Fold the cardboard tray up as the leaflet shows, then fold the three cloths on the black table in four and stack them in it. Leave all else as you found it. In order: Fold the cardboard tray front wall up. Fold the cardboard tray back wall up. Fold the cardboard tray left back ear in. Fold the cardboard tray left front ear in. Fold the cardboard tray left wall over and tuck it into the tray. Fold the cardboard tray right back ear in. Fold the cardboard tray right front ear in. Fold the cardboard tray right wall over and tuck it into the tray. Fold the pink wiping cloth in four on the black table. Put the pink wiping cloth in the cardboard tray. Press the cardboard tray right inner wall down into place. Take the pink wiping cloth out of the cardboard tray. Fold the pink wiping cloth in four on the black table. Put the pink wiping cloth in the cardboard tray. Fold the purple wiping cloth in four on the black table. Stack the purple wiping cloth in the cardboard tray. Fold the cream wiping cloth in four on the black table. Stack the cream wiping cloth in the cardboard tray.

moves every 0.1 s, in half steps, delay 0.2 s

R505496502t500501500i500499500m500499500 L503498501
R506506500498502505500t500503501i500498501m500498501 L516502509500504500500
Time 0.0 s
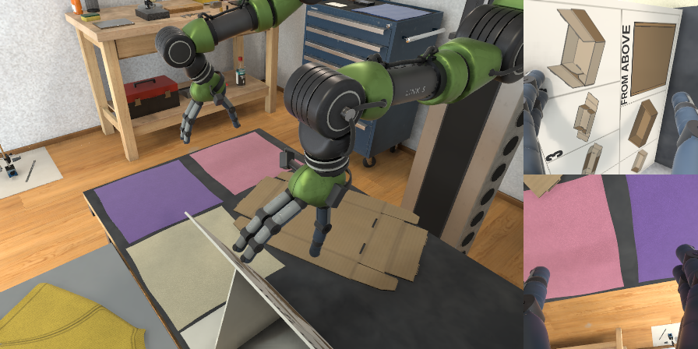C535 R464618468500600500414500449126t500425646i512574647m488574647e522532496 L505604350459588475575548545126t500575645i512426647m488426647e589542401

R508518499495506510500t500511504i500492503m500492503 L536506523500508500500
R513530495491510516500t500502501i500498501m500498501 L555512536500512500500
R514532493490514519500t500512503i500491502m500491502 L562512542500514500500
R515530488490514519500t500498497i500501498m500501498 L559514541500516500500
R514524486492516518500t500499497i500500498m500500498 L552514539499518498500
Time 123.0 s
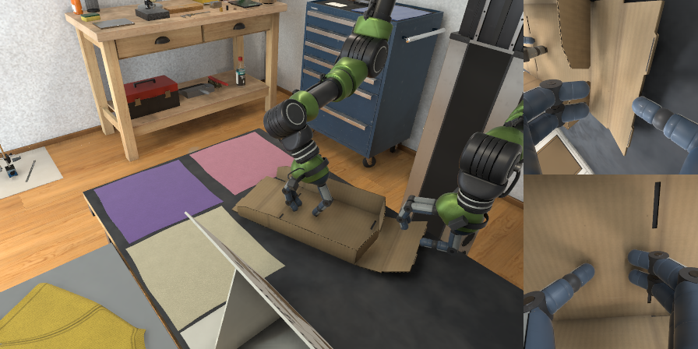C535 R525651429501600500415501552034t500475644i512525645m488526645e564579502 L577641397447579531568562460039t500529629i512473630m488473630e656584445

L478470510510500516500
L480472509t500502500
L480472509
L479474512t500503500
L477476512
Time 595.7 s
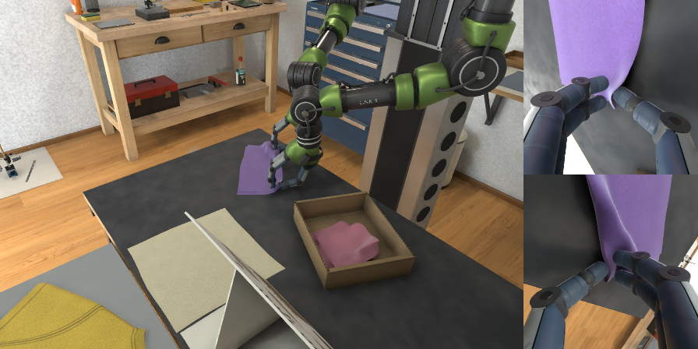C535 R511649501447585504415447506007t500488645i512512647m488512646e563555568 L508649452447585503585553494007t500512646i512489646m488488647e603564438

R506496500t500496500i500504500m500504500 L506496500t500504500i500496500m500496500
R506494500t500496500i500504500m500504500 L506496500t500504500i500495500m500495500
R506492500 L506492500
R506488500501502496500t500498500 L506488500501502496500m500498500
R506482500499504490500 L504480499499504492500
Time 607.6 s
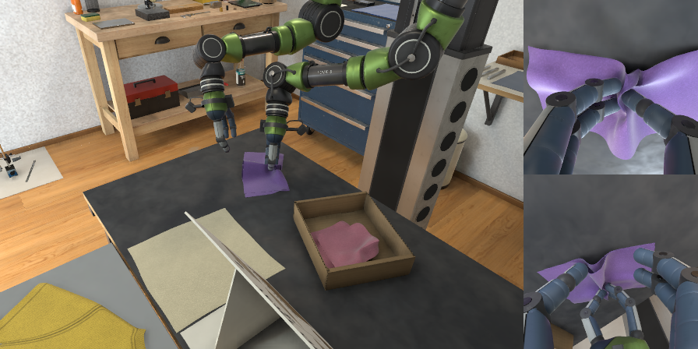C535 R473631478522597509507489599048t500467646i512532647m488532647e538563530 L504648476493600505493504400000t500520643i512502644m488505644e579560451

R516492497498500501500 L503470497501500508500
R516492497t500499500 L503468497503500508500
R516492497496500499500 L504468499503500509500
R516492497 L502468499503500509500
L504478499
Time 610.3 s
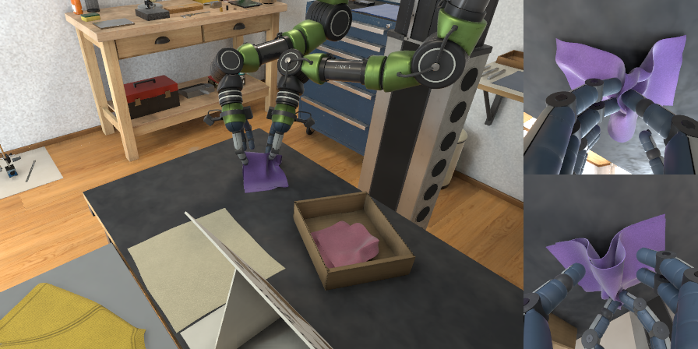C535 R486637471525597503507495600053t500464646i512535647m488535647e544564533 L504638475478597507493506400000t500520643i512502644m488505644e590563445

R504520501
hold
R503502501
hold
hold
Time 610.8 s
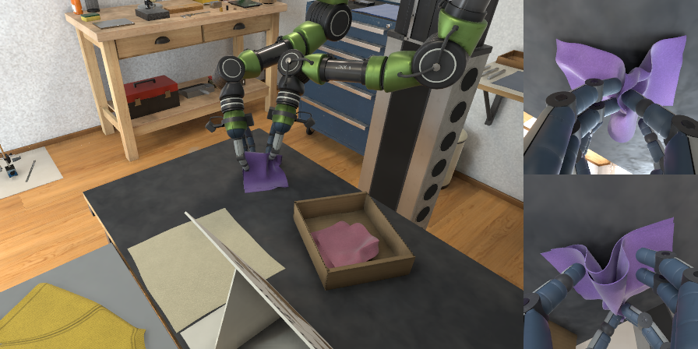C535 R487642471525597502508496600052t500464646i512534647m488534647e544564533 L504638475478597507493506400000t500520643i512502644m488505644e590563445

Rt500504500i500495500m500496500
Rt500505500m500495500
Rt500505500i500494500m500495500
Rt500506500i500494500m500495500
Rt500506500i500494500m500495500
Rt500506500i500494500m500495500
Rt500506500i500494500m500495500
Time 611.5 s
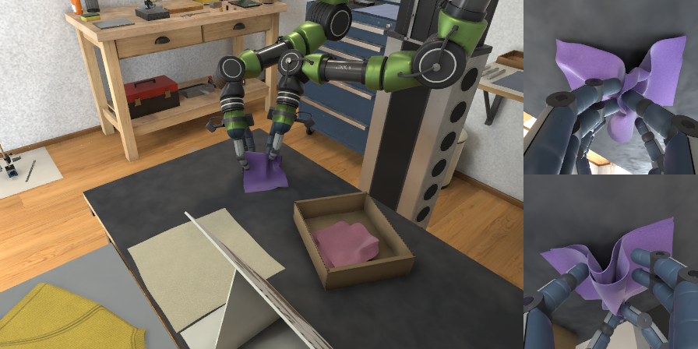C535 R487642471525597502508496600041t500470646i512528647m488529647e544564533 L504638475478597507493506400000t500520643i512502644m488505644e590563445

Rt500506500i500494500m500495500
Rt500506500i500494500m500495500
Rt500506500i500494500m500495500
Rt500506500i500494500m500495500
Rt500506500i500494500m500495500
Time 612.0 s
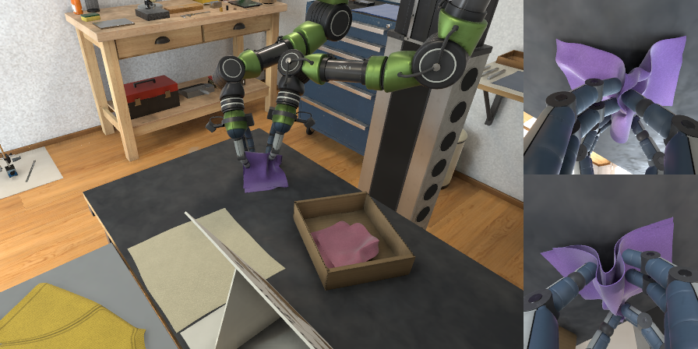C535 R487642471525597502508496600024t500479646i512519647m488521647e544564533 L504638475478597507493506400000t500520643i512502644m488505644e590563445

Rt500506500i500494500m500495500
Rt500506500i500494500m500495500
Rt500506500i500494500m500494500
Rt500506500i500494500m500494500
Rt500506500i500494500m500494500
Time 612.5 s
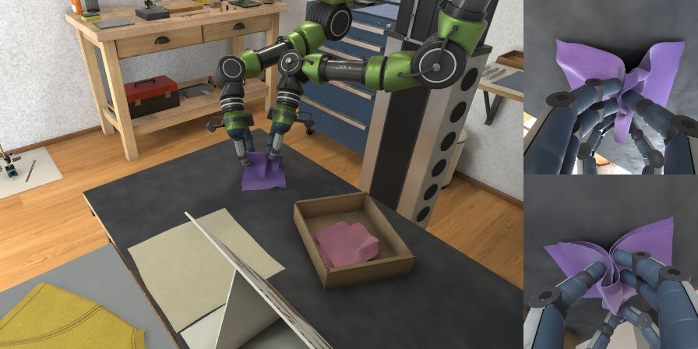C535 R487642471525597502508496600007t500488646i512511647m488514647e544564533 L504638475478597507493506400000t500520643i512502644m488505644e590563445

Rt500507499i500493499m500494499
Rt500504499i500492499m500493500
Rt500503498i500495498m500493499
Rm500492499
Rt500508497i500492497m500494498
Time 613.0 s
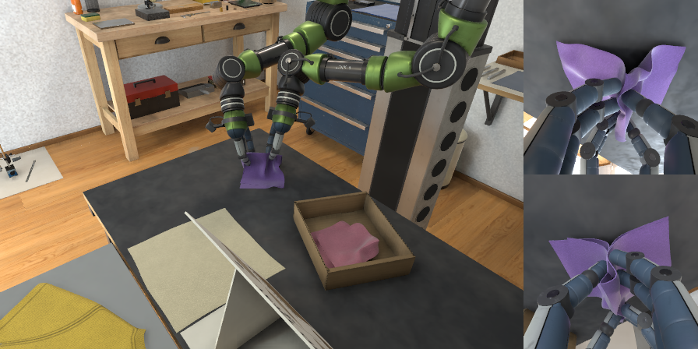C535 R487642471525597502508496600000t500491647i512507649m488509648e544564533 L504638475478597507493506400000t500520643i512502644m488505644e590563445

Rt500516493i500487494m500490495
Rt500523489i500482491m500485492
Rt500525487i500480490m500483491
Rt500524487
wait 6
R501490502 L501496497
R501482504503500501500 L501492497
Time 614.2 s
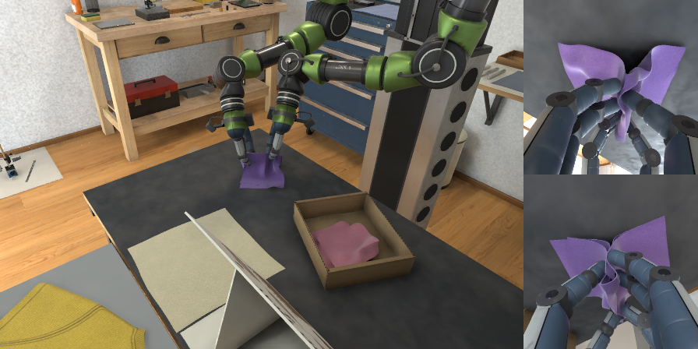C535 R487642471525597502508496600000t500491647i512506648m488507648e544564533 L504638475478597507493506400000t500520643i512502644m488505644e590563445

R499474504 L502488495502500499500
R499472504505498502500 L502486495
R499470503 L502484495503500501500
R501468502505500502500 L502482495503500501500
R502466499505500502500 L502476495504498501500
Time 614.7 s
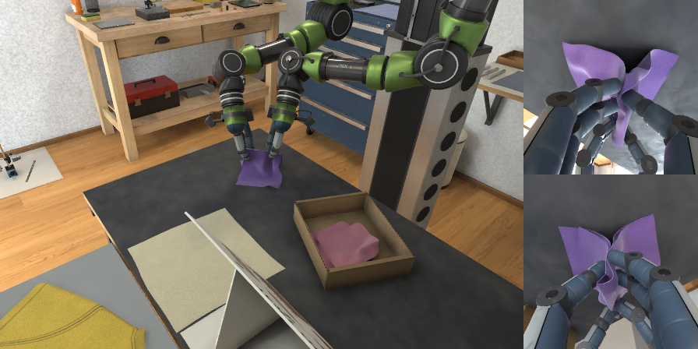C535 R486638472524597504507494600000t500491647i512506648m488507648e545564534 L504637474478597508493507400000t500520643i512502644m488505644e591563444

R501466497507498502500 L502472495506498498500
R501464496507496502500 L502466495506498498500
R500462494508496499500 L502464495506498498500
R502460493508496499500 L502460495506498498500
R501460491508498499500 L504458494508496499500
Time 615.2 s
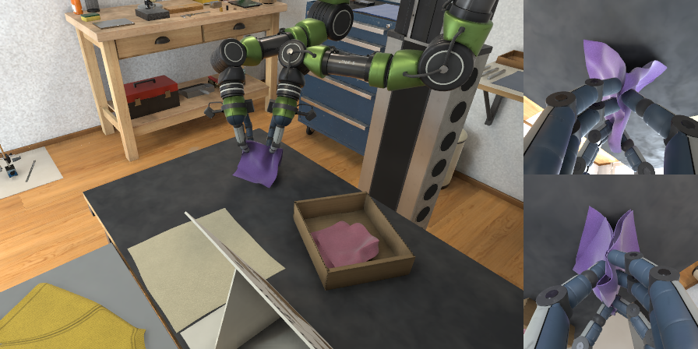C535 R486631472522597508506490599000t500491647i512506648m488507648e545564534 L504631473479597511494510401000t500520643i512502644m488505644e592563443

R503462490507498502500 L504458494508496499500
R505464490507498502500 L506462494508496499500
R511468488507496502500 L511466490506496498500
R515468484506494500500 L516470486506496498500
R525470476504492501500 L525470481504494499500
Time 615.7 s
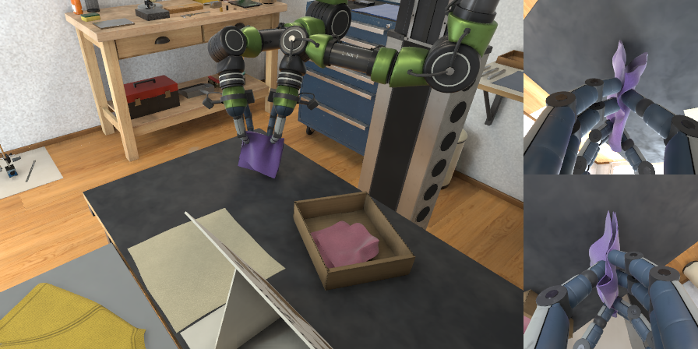C535 R486623470522597514504485599000t500491647i512506648m488507648e544564533 L505623472479596516497516401000t500520643i512502644m488505644e594563442

R532470470504492501500 L533470473504494499500
R542470464504492501500 L542470468504494499500
R549470459504494501500 L549472464506494498500
R554472455504494501500 L554474460506494500500
R555476453504494501500 L557476458504492501500
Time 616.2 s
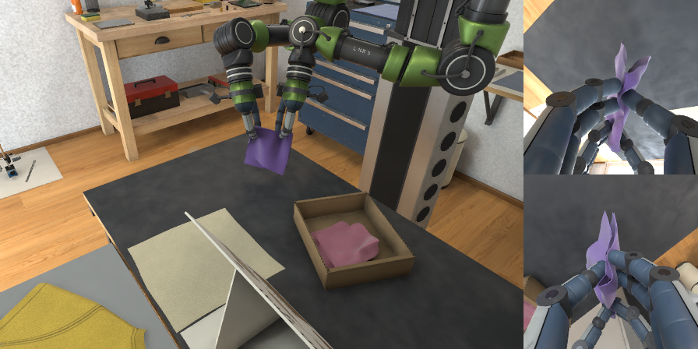C535 R492617464520596519499481598000t500491647i512506648m488507648e543564532 L511616467479596519501519402000t500520643i512502644m488505644e600564439

R555478453504492501500 L557478458504492499500
R555482453504492501500 L555482459504492499500
R552486456504494501500 L552486460504494499500
R549490459504494501500 L549490464504494499500
R546494462503494501500 L544494467504494499500
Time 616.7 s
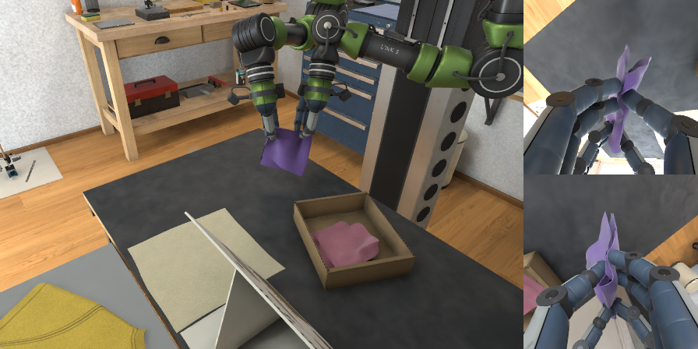C535 R504612454518595524494477597000t500491647i512506648m488507648e542563529 L523611458479595521506523403000t500520643i512502644m488505644e613563434

R542496464503492501500 L541498471504494499500
R539498467502492499500 L539500471503492501500
R537498466502492499500 L537500472503492501500
R535500468502494499500 L537500472503492501500
R535500468502494499500 L535500473502492499500
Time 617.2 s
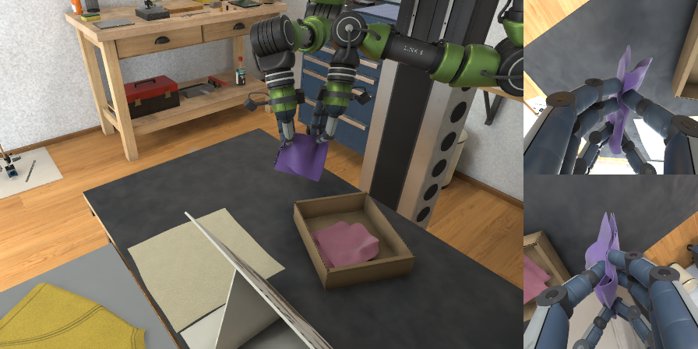C535 R513611446516595527489474596000t500491647i512506648m488507648e540563525 L532611450478595523511526404000t500520643i512502644m488505644e624561432

R535498468502494499500 L535498473502492499500
R535498468500492500500 L533500473
R534498469500492500500 L533498473500494500500
R530498472500494500500 L530500477501494502500
R521498482502496499500 L522500484500494500500
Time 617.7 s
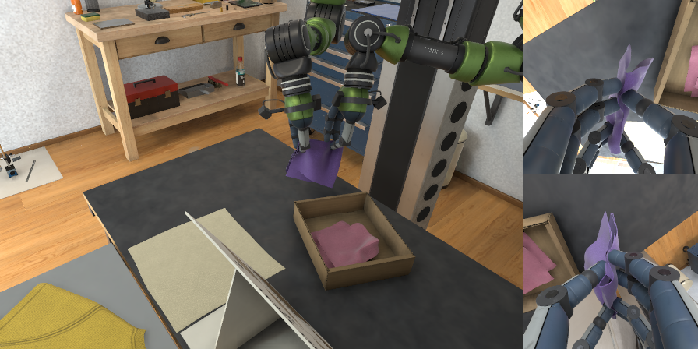C535 R521611439515594529484473595000t500491647i512506648m488507648e539563520 L539611444477594524516528405000t500520643i512502644m488505644e633558432

hold
L504500501500498500500
hold
hold
L501498502
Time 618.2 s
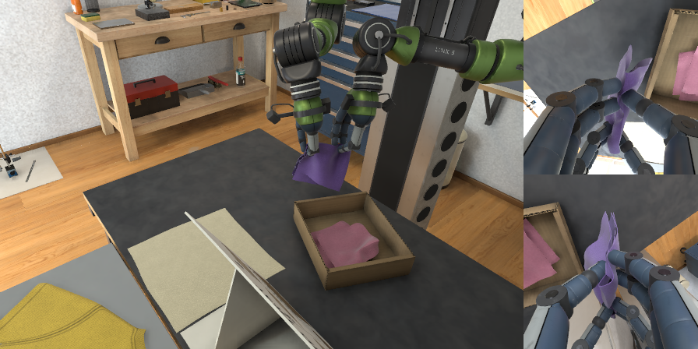C535 R524611436514594531481472594000t500491647i512506648m488507648e539562517 L542611441476594523519528406000t500520643i512502644m488505644e637556433

hold
hold
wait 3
R504506494 L505508496
R508514487501498502500 L509516488502498499500
R512522479501496502500 L510522481502496499500
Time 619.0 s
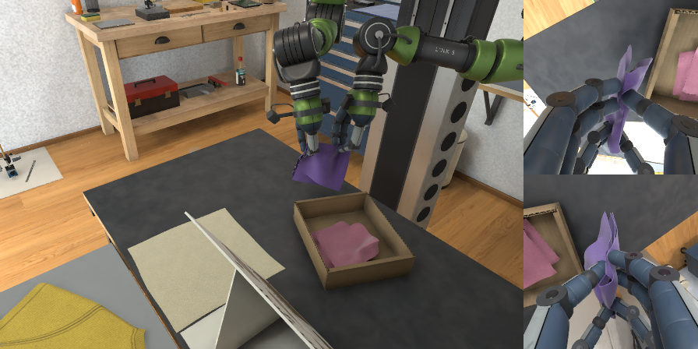C535 R524611436514594531481472594000t500491647i512506648m488507648e539562517 L542611441476594523519528406000t500520643i512502644m488505644e637556433

R511524477503496501500 L512522479503496501500
R510524475502496499500 L511522477503496501500
R510522473500496500500 L510524475
R511522473500496500500 L510524473
R510522469501498502500 L511522471500498500500
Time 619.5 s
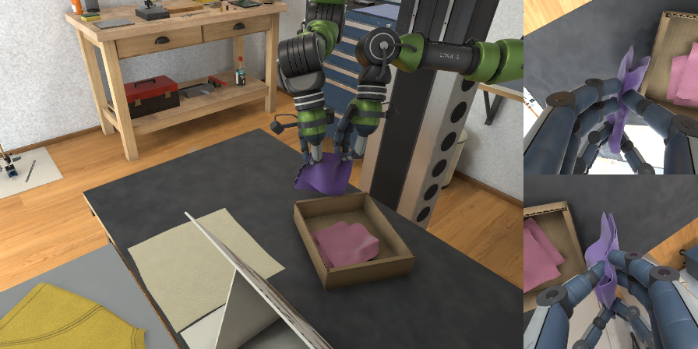C535 R526615431513594532480471593000t500491647i512506648m488507648e538561513 L544615437475594524521530407000t500520643i512502644m488505645e640555437

R508522469 L510522469
R508522468 L509522467501498502500
R508520468500500500500 L509522467
R509520465 L509522467
R509520467 L509522467500500500500
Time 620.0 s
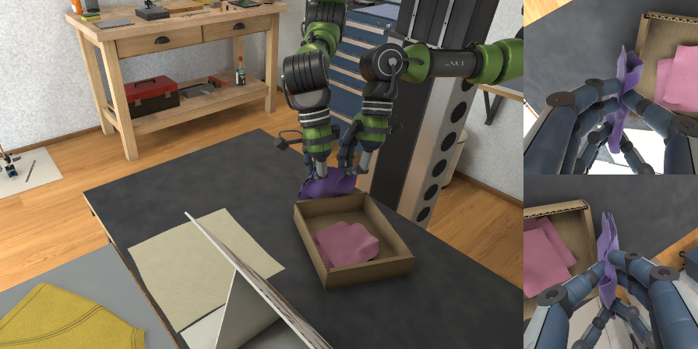C535 R528621424512593534478470593000t500491647i512506648m488507648e538559506 L545620430475593525522531407000t500520643i512502644m488505645e641554443

R508520468 L508520469
R508518469 L508520469
R508518469 L508518469497500499500
R509518471497500499500 L508518469
R508518469 L509518471
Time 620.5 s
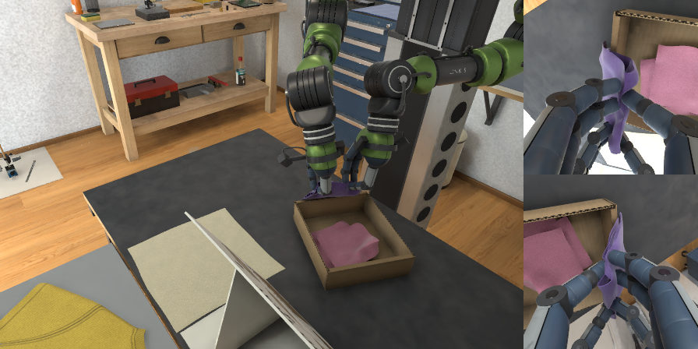C535 R529625417512593534478469593000t500491647i512506648m488507648e537556498 L547625423474593526521531408000t500520643i512502644m488505645e639555450

R506518470496500499500 L509520471496500499500
R506518470494500500500 L509520471494500500500
R509518471494500500500 L508520469493500498500
R508518469493500498500 L508520469493498498500
R508518469493500498500 L508520469493498498500
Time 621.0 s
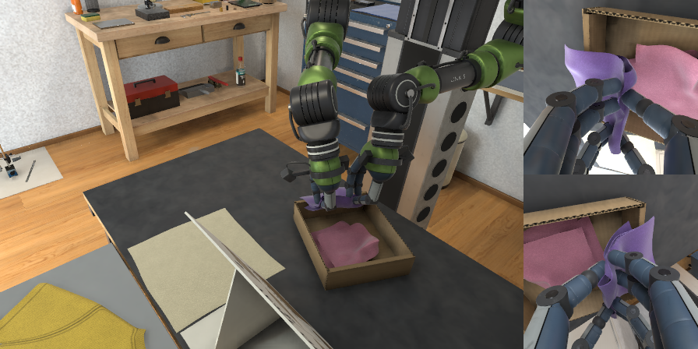C535 R531630410512594532478471593000t500491647i512506648m488507648e536553491 L549629416475594524521529407000t500520643i512502644m488504645e636555454

R506518470493500498500 L509518471493500498500
R507518472491500499500 L510518473493500498500
R508516474491502499500 L510518473491500499500
R508518474489502498500 L508520476489500500500
R508516474489500498500 L508520476489500498500
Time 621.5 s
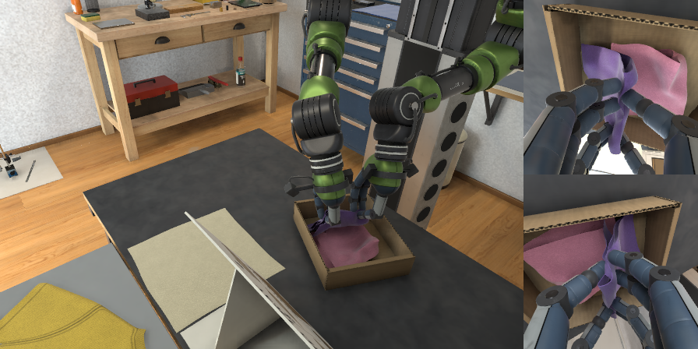C535 R532634403513595528478475594000t500491647i512506648m488507648e535550484 L550634409476595520522525406000t500520643i512502644m488505645e633556456

R506518476489500498500 L506518476490500497500
R506516476490500497500 L506518476490500497500
R505516479491500499500 L505518479491500499500
R505516479491500499500 L506518481491500499500
R506514481491500499500 L506516481491498499500
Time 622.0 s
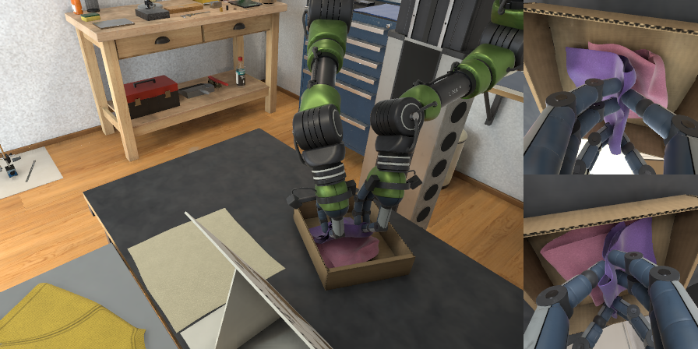C535 R534638396515597521478483596000t500491647i512506648m488507648e535546480 L552638403478597513522518404000t500520643i512502644m488505645e630557457

R505514483491500499500 L507514483490498497500
R505512483491500499500 L505514483490500497500
R504512486493500498500 L505512485
R503506490 L503508490496500499500
R501502496497500499500
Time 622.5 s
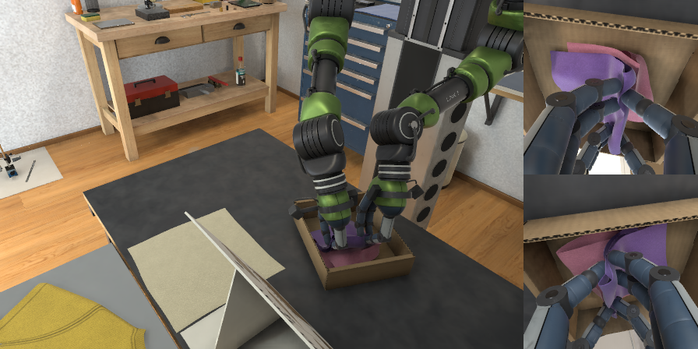C535 R535642392516598515477489597000t500491647i512506648m488507648e535542475 L553642398479598507523512403000t500520643i512502644m488505645e629557457

hold
hold
R501498504
hold
hold
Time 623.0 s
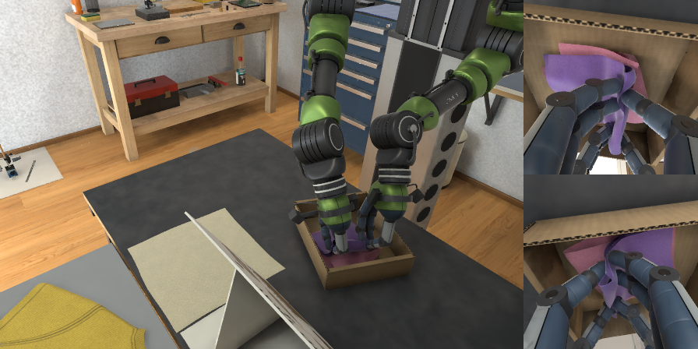C535 R535643390517598513477491597000t500491647i512506648m488507648e534540472 L553643396479598505523510403000t500520643i512502644m488505645e628558457

L501500504
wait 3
R501502502497500499500 L501502504497500499500
R501506502496500499500 L501506502496500499500
R501508502494500500500 L501510502493500498500
R501508502494500500500 L502510499
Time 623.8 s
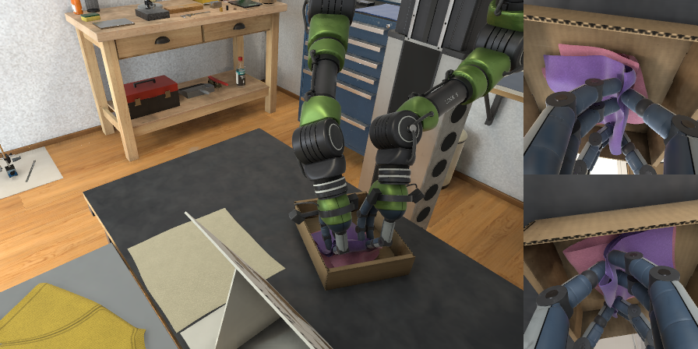C535 R536643390517598513477491597000t500491647i512506648m488507648e534540472 L553644397479598504523509403000t500520643i512502644m488505645e628558457

R503506501493500498500 L503508501493500498500
R502504499493500498500 L502504499
R501502497493500498500 L502504499494500500500
R503502497 L503502497494500500500
R502500495495500498500 L505502496493500498500
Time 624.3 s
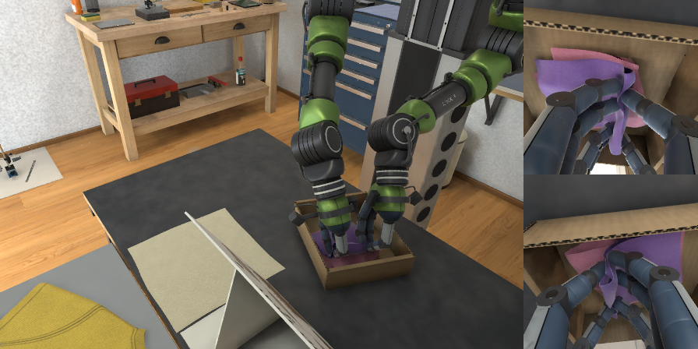C535 R536645390518598508477496597000t500491647i512506648m488507648e534541473 L554645396480598500523505403000t500520643i512502644m488505645e629558455

R504500494493500498500 L504502494
R504500492 L504502492495500498500
R504500494494500500500 L503502490496500499500
R502498495 L502500495496500499500
hold
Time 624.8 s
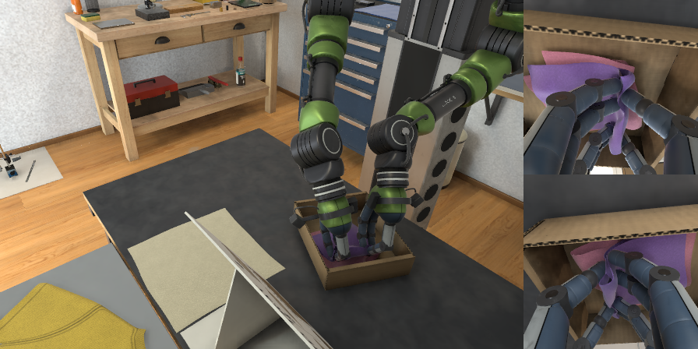C535 R537646388519598504477500597000t500491647i512506648m488507648e534540472 L554646394481598496523501403000t500520643i512502644m488505645e629558455

L503498501
R501498502
hold
hold
hold
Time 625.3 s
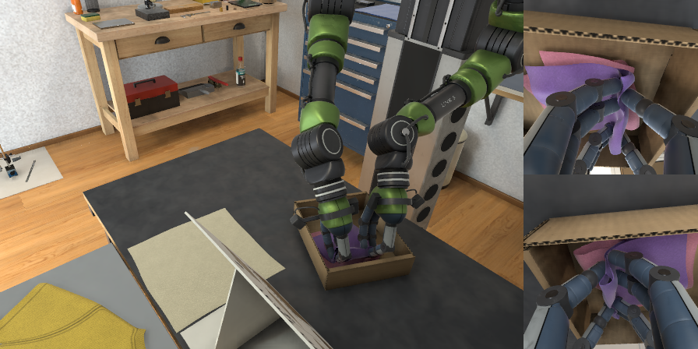C535 R537646387519598503477501597000t500491647i512506648m488507648e534539471 L554646394482598495523499403000t500520643i512502644m488505645e629558455

Rt500517491i500486493m500488494 Lt500486495i500510495m500510494
Rt500506496i500496496m500496497
Rt500498498i500504498m500503499 Lt500487495i500509495
Rt500497499i500505499m500503499 Li500509496m500509495
Ri500505499m500503499 Lt500487496
Rt500496500i500505500m500504500 Lt500488496i500508496m500508495
Ri500504500m500504500 Lt500489498i500503498m500502498
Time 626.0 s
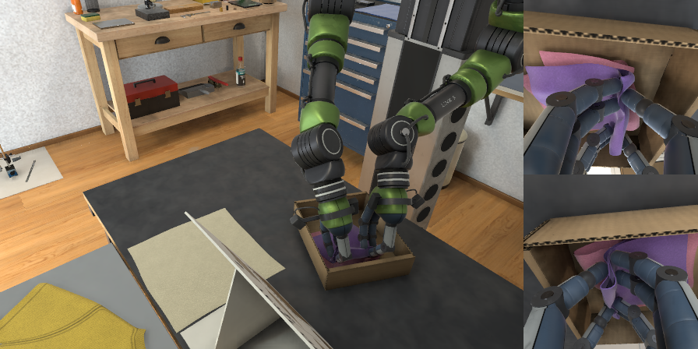C535 R537646387519598503477501597003t500489645i512509647m488510646e534539470 L555646394482598495523499403000t500520643i512502644m488505644e629558455

Lt500492500i500492501m500491501
Lt500495502i500485502m500483502
Li500486502m500484502
Li500489501m500488501
Rt500496500i500503500m500503500 Lt500503500i500493500m500492500
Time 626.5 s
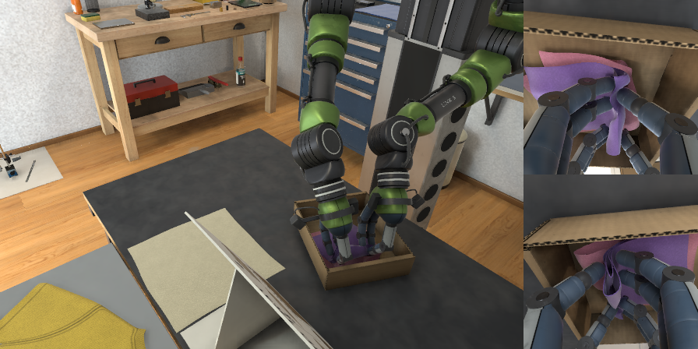C535 R537646387519598503477501597011t500486645i512514647m488514646e534539470 L555646394482598495523499403004t500514645i512493646m488494646e629558455

R501496504 L501496502
Rt500496500i500504500m500504500 Lt500504500i500497500m500497500
R501494504t500496500i500504500m500505500 L501494502t500505500i500496500m500496500
R501492502 L501494502
R501488502m500502500 L501488502
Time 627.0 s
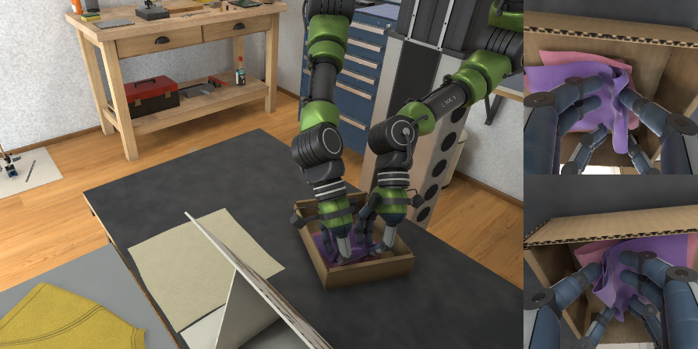C535 R537646387519598503477501597018t500482645i512517647m488517646e534540471 L555646394482598495523499403017t500518645i512483646m488483646e629558455

R501482502 L501482502
R501470502 L501472502
R501462504 L501462502
R501452502 L501454502
R501450504 L501450502
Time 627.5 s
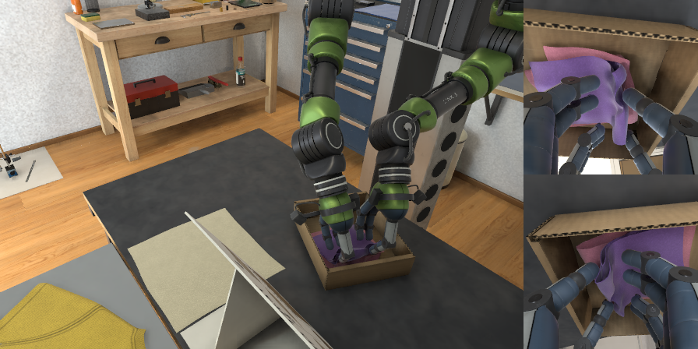C535 R537642387519598503477501597023t500479645i512520647m488520646e534543475 L554643393481598495523499403024t500521645i512481646m488480646e629557456

R501448502 L501450502
R501450502t500499500i500501500m500501500 L501450502
R496452506505490502500 L504454505506496500500
R489454510511482507500t500498500i500502500m500502500 L507456508511492502500
R476456517516474509500t500499500m500501500 L511456513518490502500
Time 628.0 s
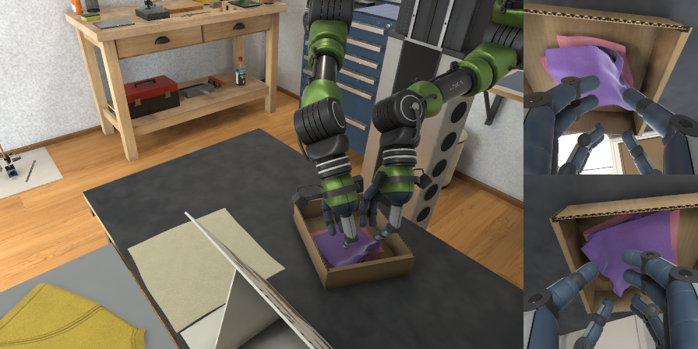C535 R537631387518598503477502597024t500479645i512520647m488520646e536548483 L555632393482598495523499403024t500521645i512481646m488480646e632556457

R466456523517472511500t500499500i500502500m500501500 L513456519518490502500
R457456528517470511500t500499500m500501500 L515458524518490502500
R451460535515470512500t500498500m500502500 L516462526518490502500
R450468537517470511500t500499500i500501500 L514468527520488501500
R451478535517472511500m500501500 L511476526518490502500
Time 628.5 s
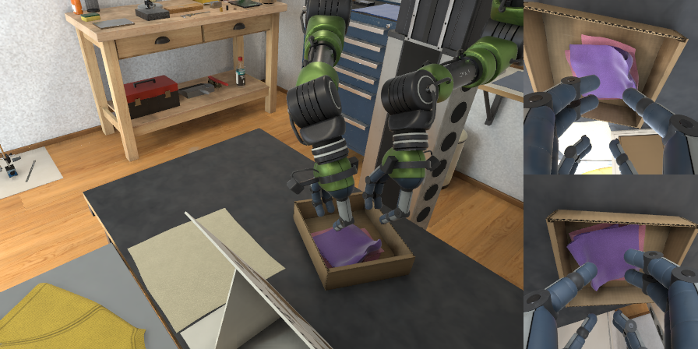C535 R530622391509598516459489591028t500477645i512522647m488522646e534547481 L557623397480598506530512405024t500521645i512481646m488480646e632555461

R466486525 L507486519513492502500
R483494512506490504500 L504492511
hold
R499498503
hold
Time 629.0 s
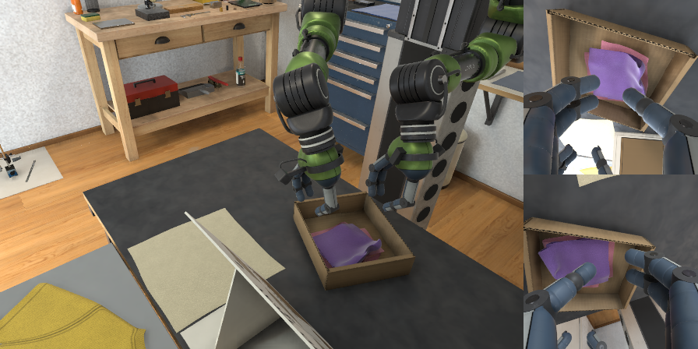C535 R522619396501597525447479582030t500476645i512523647m488523646e532546480 L559619400478596514535521409024t500521645i512481646m488480646e632555463

R498498505500498500500t500499500
R484500514501488504500 L500498511502494499500
R464500524500474506500i500501500m500501500 L497494522504490501500
R448502533501464510500 L494492532506484500500
R441502536500460511500t500499500 L491492539506484500500
R438504539502460512500i500501500m500501500 L488494545508484499500
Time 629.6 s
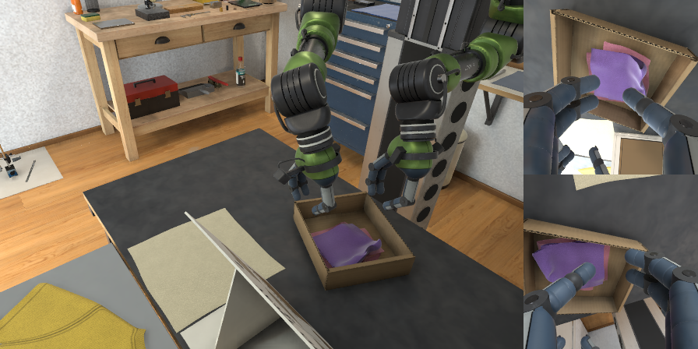C535 R519619398497597525442478578031t500475645i512523647m488523646e531546480 L559619402478596515538522410024t500521645i512481646m488480646e632555463

R434504541502460512500t500499500i500501500m500501500 L485494548508484499500
R434506541502460512500i500501500 L484494550508484499500
R433506539502460512500t500499500i500501500m500501500 L482494551508482499500
R434508536501460510500i500501500 L482494551508484499500
R434510536502460512500t500499500i500501500m500501500 L481494549508484499500
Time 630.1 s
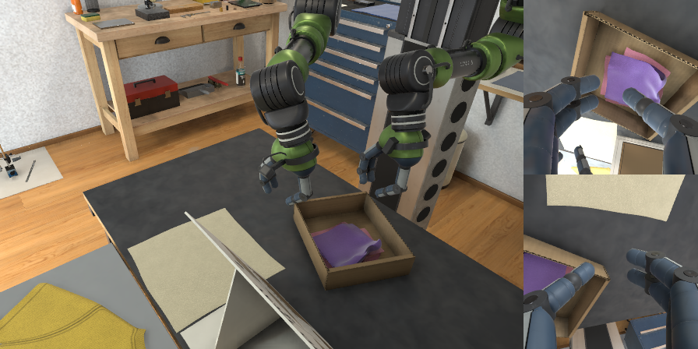C535 R505620405482596523424471558033t500474645i512524647m488524647e528548484 L556618411476596517548527417024t500521645i512481646m488480646e636555458

R437510533502460512500i500501500m500501500 L481496547506484500500
R441510532502460512500 L482496545506482500500
R444510528501460508500 L484498540508482499500
R444514528500462506500i500501500 L489496534508484499500
R444520526498462505500 L492498524509484501500
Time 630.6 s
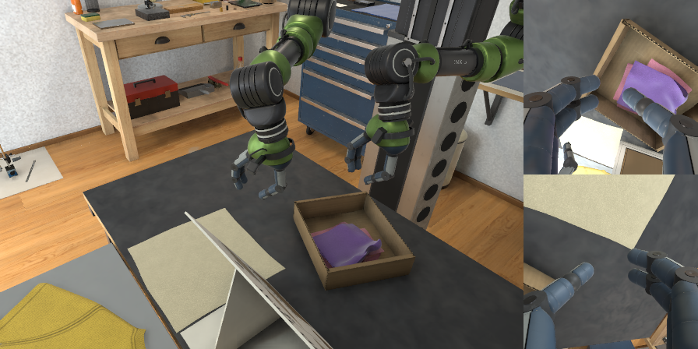C535 R491622412468593516412464532035t500473646i512526647m488526647e526550488 L552617421474595518559531425024t500521645i512481646m488480646e638555450

R441524525498464505500 L494498519509486501500
R441528525498464505500 L497498510506488500500
R442530523498464505500 L498498507
R446534521498462505500 L501500502500498500500
R450536520499462503500t500499500m500501500 L501500502
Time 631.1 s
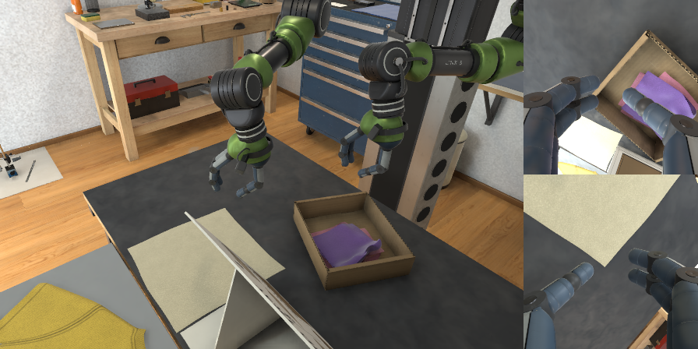C535 R478627417461592505408461507036t500473646i512526647m488526647e522551491 L549617426472594521567535434024t500521645i512481646m488480646e637556448

R455536518499462503500
R461536516498462505500
R471534513498462505500
R483532510498464505500
R491530505499472503500
